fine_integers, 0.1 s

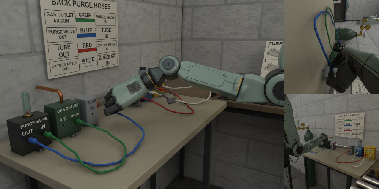R 637 273 920, 78 3 -62, -4 100 0, 2, tips 23 40 128, 25 69 131, 8 54 76, -14 52 67. Base. Camera -36 832 1207, 66 -71 -25, -73 -68 -1
63729,27323,91960,-474,22391,229,247,2264,3977,12846,2498,6908,13076,792,5361,7583,-1351,5154,6735,0,0,0

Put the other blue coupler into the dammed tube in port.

64641,29587,90941,-1710,22399,917,0,2442,5267,12236,2694,5708,12369,791,5363,7575,-1348,5157,6727,6,0,-2
